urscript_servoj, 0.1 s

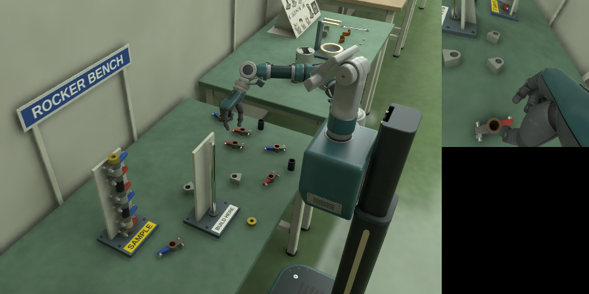R joints 83 67 -85 90 125 -68 -42, 508 -229 842, -22 17 -96, 45 89 5, 24, tips 15 20 124, 15 74 125, 6 44 74, -10 40 66, -21 39 59. Torso joints 544. Base. Camera -131 974 1825, 39 -67 -63, -87 -50 0
servoj([1.4494, 1.1612, -1.4752, 1.5791, 2.1850, -1.1881, -0.7356])
rq_move(192)
set_thumb([0.015, 0.020, 0.124])
set_index([0.015, 0.074, 0.125])
set_middle([0.006, 0.044, 0.074])
set_ring([-0.010, 0.040, 0.066])
set_little([-0.021, 0.039, 0.059])
set_torso([0.544])
set_base([0.000, 0.000, 0.0000])

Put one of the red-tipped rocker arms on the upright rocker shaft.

servoj([1.4066, 1.1507, -1.4808, 1.4595, 2.3467, -1.2797, -0.7977])
rq_move(191)
set_torso([0.543])
set_base([0.000, 0.000, -0.0001])
